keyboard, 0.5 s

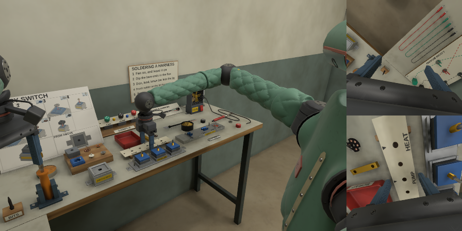R -128 506 926, 0 100 0, 60 0 -80, 70. L -329 274 373, 0 100 0, -31 0 -95, 110. Base. Camera 535, 0 37 93, 100 1 0

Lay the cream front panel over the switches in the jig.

R> f6 s1 x40
